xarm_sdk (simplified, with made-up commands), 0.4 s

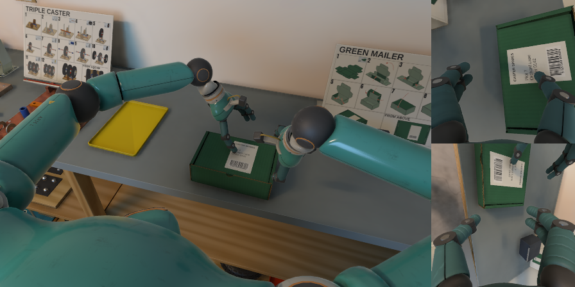R 455 -172 1037, 49 17 -85, 86 7 51, 79, tips 0 -49 146, 12 48 147, -12 48 147. L 596 -54 973, 12 -53 -84, -96 16 -24, 110, tips 0 64 145, 12 -64 146, -12 -63 147. Base. Camera -73 -149 1551, 71 19 -68, 27 -96 2
right.set_servo_cartesian([454.9, -171.5, 1037.1, 149.1, -6.3, 98.3])
right.set_gripper_position(535)
right.move_thumb(0.0, -48.8, 145.9)
right.move_index(11.5, 47.7, 147.0)
right.move_middle(-11.5, 47.5, 147.0)
left.set_servo_cartesian([596.0, -53.8, 972.9, -164.1, -29.1, -107.4])
left.set_gripper_position(743)
left.move_thumb(0.0, 64.1, 145.3)
left.move_index(11.5, -63.7, 146.2)
left.move_middle(-11.5, -62.6, 146.5)
base.move(0.0, 0.0, 0.0)

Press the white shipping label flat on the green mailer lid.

right.set_servo_cartesian([455.1, -171.7, 1036.1, 149.2, -6.4, 98.3])
right.set_gripper_position(539)
right.move_thumb(0.0, -49.1, 145.9)
right.move_index(11.5, 48.1, 147.0)
right.move_middle(-11.5, 47.9, 147.0)
left.set_servo_cartesian([597.5, -55.6, 961.7, -164.4, -29.2, -107.5])
left.move_thumb(0.0, 64.3, 145.3)
left.move_index(11.5, -63.7, 146.3)
left.move_middle(-11.5, -62.7, 146.4)
base.move(0.2, -0.1, 0.0)
